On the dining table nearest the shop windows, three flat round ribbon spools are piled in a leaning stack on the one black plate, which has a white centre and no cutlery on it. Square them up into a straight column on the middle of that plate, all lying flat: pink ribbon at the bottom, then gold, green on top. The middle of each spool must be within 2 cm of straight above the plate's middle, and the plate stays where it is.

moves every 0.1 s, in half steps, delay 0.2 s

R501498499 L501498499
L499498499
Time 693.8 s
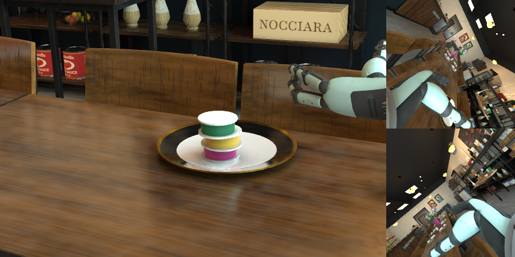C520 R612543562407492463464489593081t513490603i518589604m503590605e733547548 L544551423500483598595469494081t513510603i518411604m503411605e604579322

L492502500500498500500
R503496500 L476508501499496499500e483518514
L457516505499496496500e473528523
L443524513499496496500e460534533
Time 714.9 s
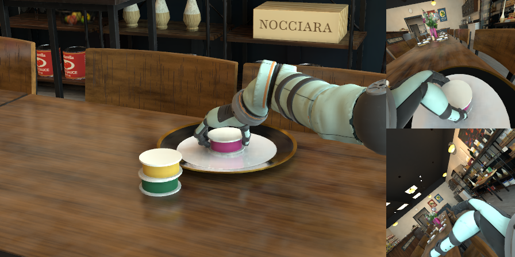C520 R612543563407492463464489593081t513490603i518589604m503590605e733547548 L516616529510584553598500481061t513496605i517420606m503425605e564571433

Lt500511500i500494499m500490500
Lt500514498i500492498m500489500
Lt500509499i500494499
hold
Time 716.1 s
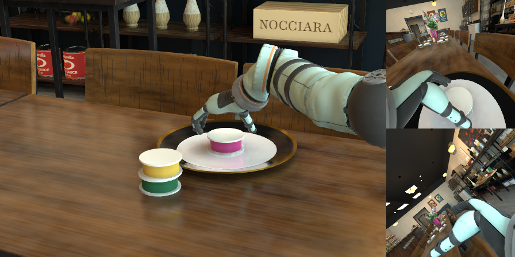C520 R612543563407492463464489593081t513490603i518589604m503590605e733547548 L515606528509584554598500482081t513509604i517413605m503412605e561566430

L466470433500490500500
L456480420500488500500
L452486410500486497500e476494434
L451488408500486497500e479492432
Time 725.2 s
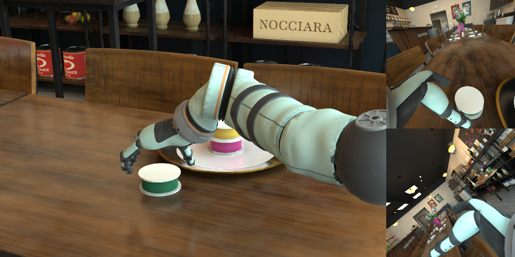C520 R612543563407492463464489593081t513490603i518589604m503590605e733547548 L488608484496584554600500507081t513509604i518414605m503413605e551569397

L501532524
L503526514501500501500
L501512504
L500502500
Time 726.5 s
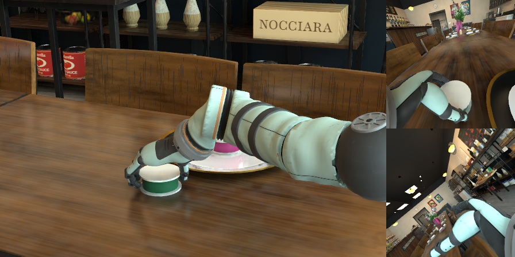C520 R612543563407492463464489593081t513490603i518589604m503590605e733547548 L488616491496584553600500507061t512497605i518422605m504425605e553572406

Lt501487500i499511501m500503500
Lt501487500i499512501m500505500
L501488499t501487499i499512500
L501478499t501487499i499513500m500504499
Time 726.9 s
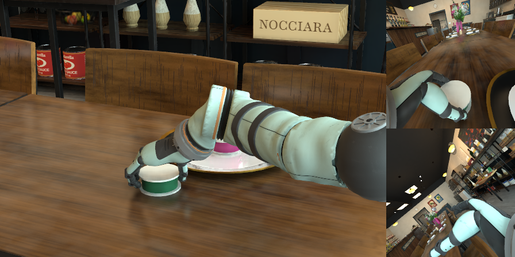C520 R612543563407492463464489593081t513490603i518589604m503590605e733547548 L488616491496584553600500507060t513495605i518421606m504424605e553572406

L502468496
L502462496
L503456497t501486500i500510501m500502500
L503456497e493476498
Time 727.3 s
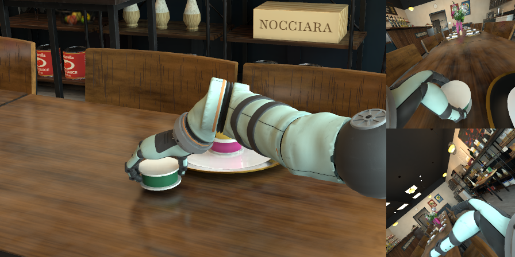C520 R612543563407492463464489593081t513490603i518589604m503590605e733547548 L488612491496584553600500507057t513495605i517423606m503426605e552570405

L501472499
L501488499
hold
hold
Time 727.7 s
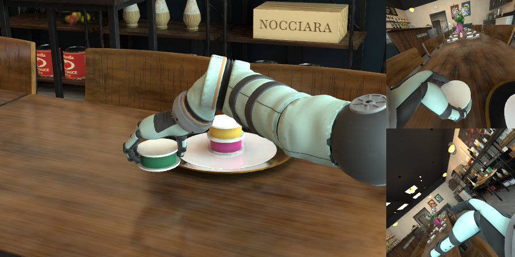C520 R612543563407492463464489593081t513490603i518589604m503590605e733547548 L488605491496584553600500507058t513494605i518422606m503426605e552566404

L515480516500506500500
L532464539501512499500
L547464560500514500500
L558474575500516500500
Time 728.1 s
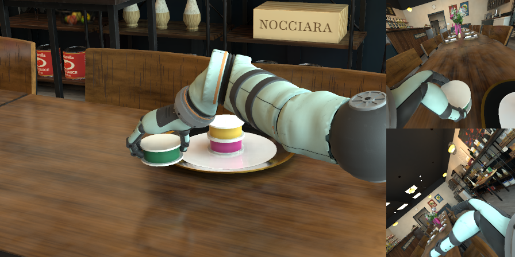C520 R612543563407492463464489593081t513490603i518589604m503590605e733547548 L491602495499584554600500503058t513494605i518422606m503426605e552565406

L562480582503518500500
L562484582503520500500
L561488578501518501500e520490561
L558492575500516500500e523490561
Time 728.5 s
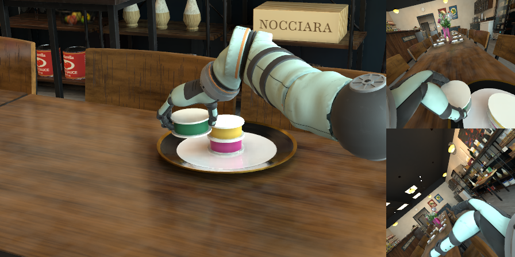C520 R612543563407492463464489593081t513490603i518589604m503590605e733547548 L504598513506584554599500489058t513494605i518422606m503426605e554564418

L550500563501512499500e524496557
L540508548
L523512527
L511518509
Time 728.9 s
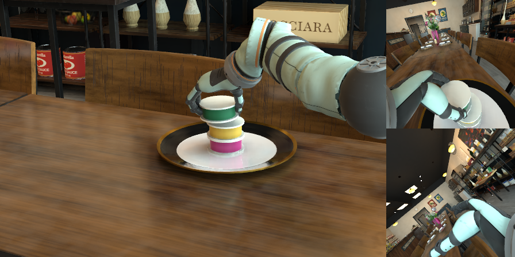C520 R612543563407492463464489593081t513490603i518589604m503590605e733547548 L515598528511584553598499481058t513494605i518422606m503426605e559563429

L504512499
hold
hold
hold
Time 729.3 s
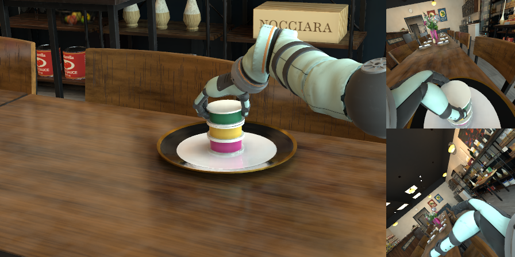C520 R612543563407492463464489593081t513490603i518589604m503590605e733547548 L516601529511584554598500481058t513494605i518422606m503425605e561564431

Lt500493500i500506501m500501500
L502498496t501500500i500501500m500501500
Lt500501500i500499500m500499500
Lt500501500i500499500m500498500
Lt500501500i500498500m500497500
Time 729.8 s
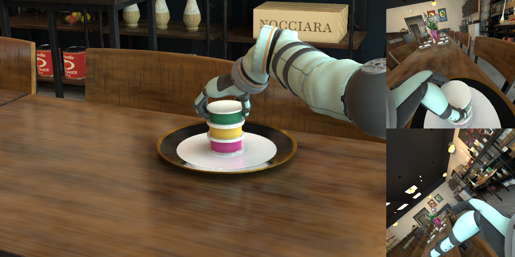C520 R612543563407492463464489593081t513490603i518589604m503590605e733547548 L516602529511584554598500481061t514496605i518421606m503425605e561564430

Lt500502500i500498500m500497500
Lt500510500i500494500m500491500
Lt500513498i500492498m500490500
Lt500509499i500494499
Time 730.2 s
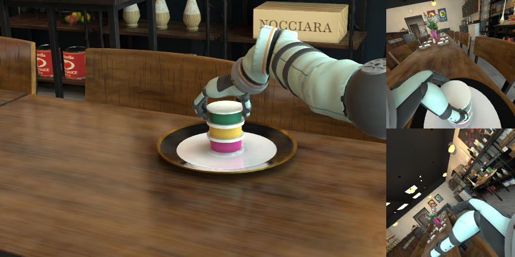C520 R612543563407492463464489593081t513490603i518589604m503590605e733547548 L516602529511584554598500481070t513501605i518416605m503420605e561564430

Lt499503499
Li500501500
L503488497i500502501
L503478497
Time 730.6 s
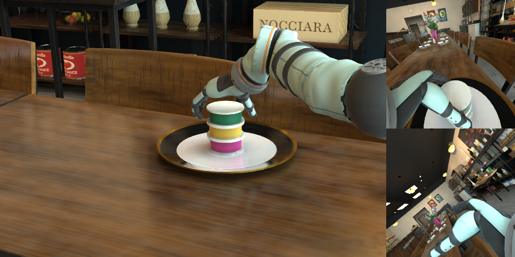C520 R612543563407492463464489593081t513490603i518589604m503590605e733547548 L516602529511584554598500481081t513509604i518411604m503413605e561564430

L503464497
L502454496
L506448489
L512448483
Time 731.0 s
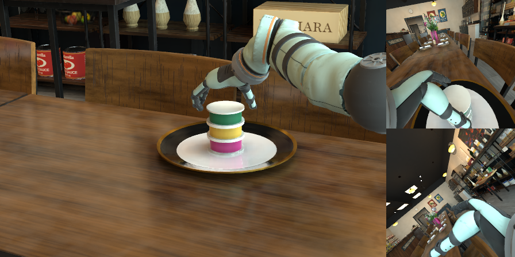C520 R612543563407492463464489593081t513490603i518589604m503590605e733547548 L516595529511584554598500481081t512509604i518412605m503413605e560561430

L516458479
L519468476
L522474474
L523478472e486490471
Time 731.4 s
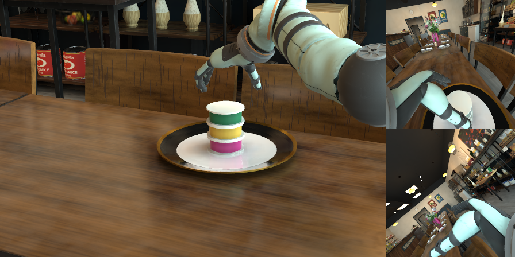C520 R612543563407492463464489593081t513490603i518589604m503590605e733547548 L519586525510584554598500481081t512509603i518412605m503413605e556558425

L523480469500502500500
L523480469
L525482468
L526482467
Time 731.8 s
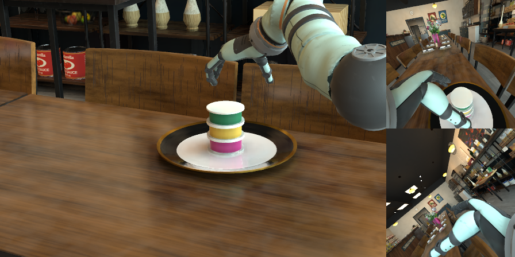C520 R612543563407492463464489593081t513490603i518589604m503590605e733547548 L524582519510584554598500481081t512509603i518412605m503413605e553557417

L528482465
L528482465
L529482464
L528482465
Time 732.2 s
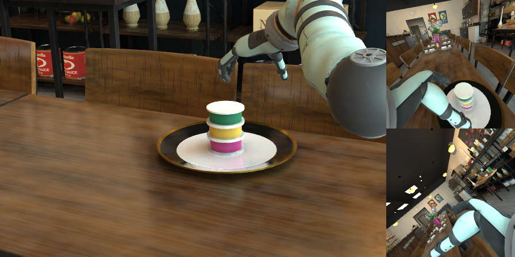C520 R612543563407492463464489593081t513490603i518589604m503590605e733547548 L530579512510584554598500481081t512509603i518412605m503413605e551556410

L517488478
L507494490
hold
hold
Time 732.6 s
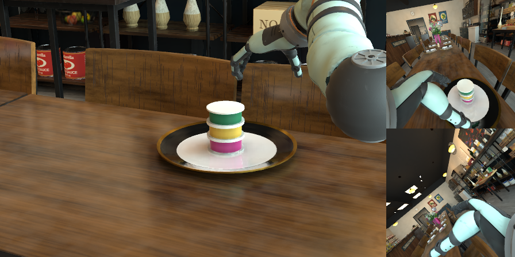C520 R612543563407492463464489593081t513490603i518589604m503590605e733547548 L534577507510584554598500480081t512509603i518412605m503413605e550555406

hold
hold
hold
hold
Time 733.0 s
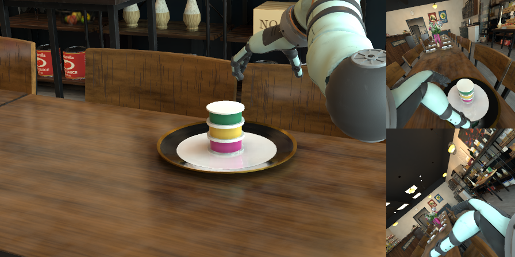C520 R612543563407492463464489593081t513490603i518589604m503590605e733547548 L534577508511584554598500480081t512509603i518412605m503413605e550555406

hold
hold
hold
hold
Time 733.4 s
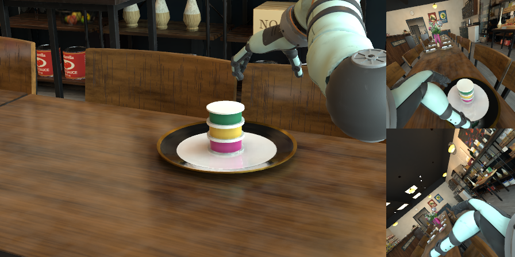C520 R612543563407492463464489593081t513490603i518589604m503590605e733547548 L534577508511584554598500480081t512509603i518412605m503413605e550555406

done
